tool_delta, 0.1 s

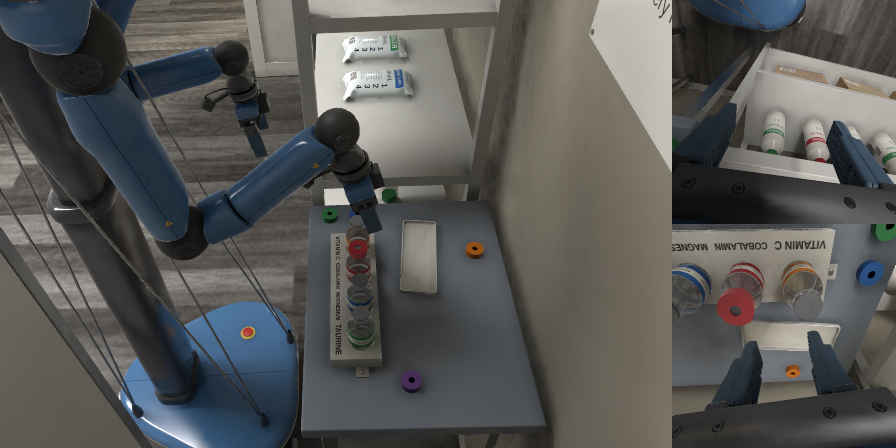R 32 807 776, 25 97 4, -17 0 99, 48. L -219 869 1108, 15 99 1, -4 0 100, 94. Base. Camera 962, -3 73 68, 100 4 0

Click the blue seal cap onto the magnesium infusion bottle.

R489526517496500484500 L500500500 B500500500
